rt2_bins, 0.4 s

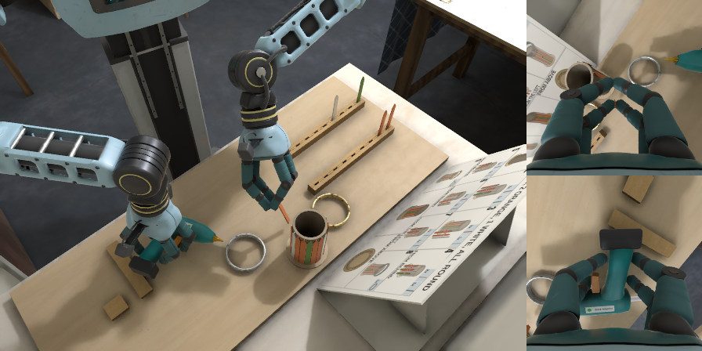R 502 -149 76, 4 -13 -99, -73 -68 6, 30, tips 18 -17 131, 19 29 131, -19 26 131, -19 -38 131. L 536 62 138, 58 -14 -80, -58 -77 -29, 0, tips 18 5 131, 19 -8 130, -19 -6 131, -19 9 131. Base. Camera 893 -107 777, -52 23 -82, 43 90 -3

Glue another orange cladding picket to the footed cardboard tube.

0 128 128 128 128 128 128 223 128 128 128 128 128 128 128 128 128 128 128 128 150 120 122 128 128 128 255 128 128 128 128 128 128 128 128 128 128 128 128 128 128 128
